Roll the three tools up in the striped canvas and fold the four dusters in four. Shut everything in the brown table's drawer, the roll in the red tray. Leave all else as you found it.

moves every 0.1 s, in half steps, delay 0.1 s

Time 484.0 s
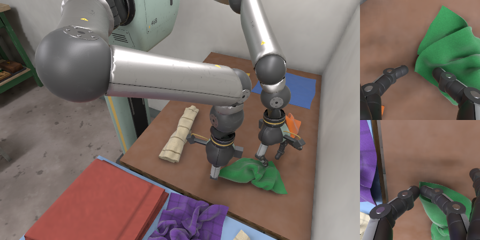C544 R523642337500600500533500594000t500491646i523577645m500507648r477587641e461538315 L570649351516597479412505454035t500527645i523401632m500475647r477397629e547549435

L497516503i500497498
L497510503i500496496
L497504503i500499499
Li500498498
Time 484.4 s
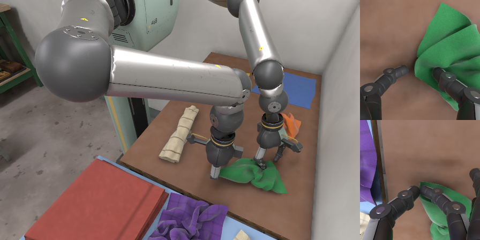C544 R523642337500600500533500594000t500491646i523577645m500507648r477587641e461538315 L569653351516597479411505454035t500527645i523399631m500475647r477397629e546551434

hold
Lt500499500
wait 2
L501500502
L501502502
L499502502
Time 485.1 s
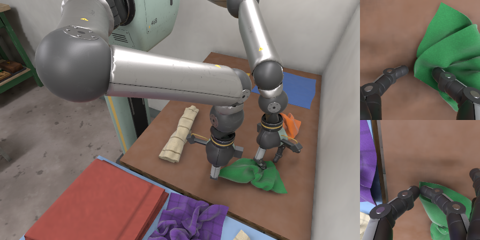C544 R523642337500600500533500594000t500491646i523577645m500507648r477587641e461538315 L569653351516597479412505454034t500527645i523399631m500475647r477397629e545552434

L499502504
Lt500500501
hold
hold
Lt500501501
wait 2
Lt500498500i500499499m500503500
L497504503t500494500m500506500
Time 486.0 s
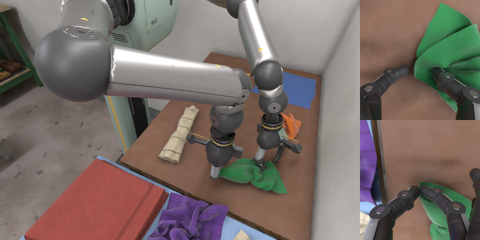C544 R523642337500600500533500594000t500491646i523577645m500507648r477587641e461538315 L569653351516597479411504454033t500526645i523399630m500475647r477397629e545552434

L494502502
L494502502t500494500i500498498m500506500
L494502502t500495500m500506500
L494502502t500495500m500506500
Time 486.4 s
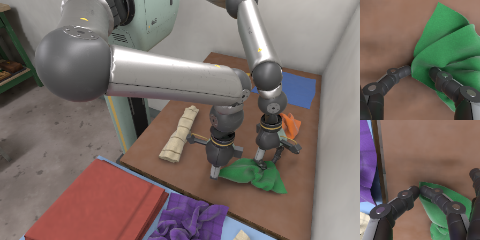C544 R523642337500600500533500594000t500491646i523577645m500507648r477587641e461538315 L568653350516597479411504454023t500521645i523400631m500481647r477397629e545552433

L494502502t500495500m500506500
L494502502t500495500m500506500
L494502502t500495500m500506500
L492502502t500495500m500506499
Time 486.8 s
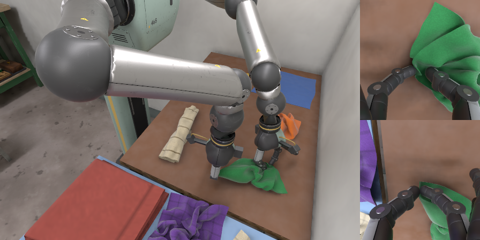C544 R523642337500600500533500594000t500491646i523577645m500507648r477587641e461538315 L567653350516597479411504454011t500516645i523400631m500487647r477397629e544552433

L492502502t500495500m500506499
L492502502t500496500m500506499
L495504503t500496500m500505500
Lt500496501m500506500
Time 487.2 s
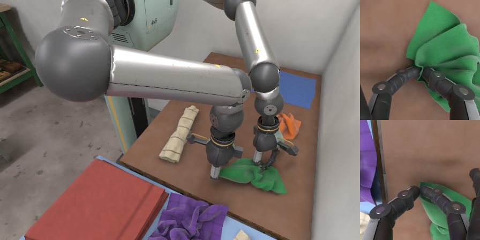C544 R523642337500600500533500594000t500491646i523577645m500507648r477587641e461538315 L566653349516596479412504454000t500511645i523400631m500493647r477397629e543553432

L497502505t500496500m500504499
Lt500497499i500498498m500508497r500501501
Lt500491496i500501500m500517492r500503503
Lt500487494i500504503m500524488r500507506
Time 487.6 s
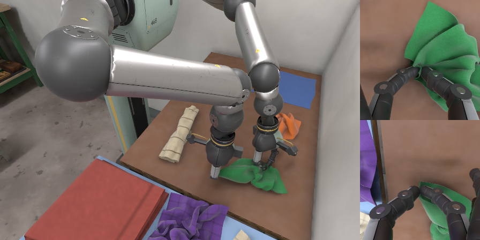C544 R523642337500600500533500594000t500491646i523577645m500507648r477587641e461538315 L566653349516596479411504454000t500509645i523400632m500492648r477397629e543554432

Lt500487494i500506505m500524487r500508506
Li500505504r500507506
Li500503502r500506505
Li500503502r500507504
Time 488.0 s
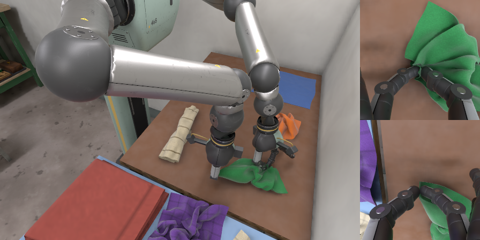C544 R523642337500600500533500594000t500491646i523577645m500507648r477587641e461538315 L566653349516596479411504454000t500509645i523408638m500493648r477405636e543554432

hold
L498502507i500503502e497552503
R497494505500498500500 L494494510501494502500
R496488507500494500500 L491486523503488503500
